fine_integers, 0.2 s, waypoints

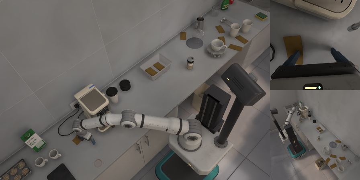R 572 -534 20, 0 0 -100, -38 92 0, 110. Base. Camera 647 333 1534, -33 -50 -80, -75 66 -11
57164,-53383,2014,6100,-30797,-57,11000,0,0,0

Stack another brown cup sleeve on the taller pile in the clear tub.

57130,-53353,1288,6095,-30799,-53,11000,15,-4,0
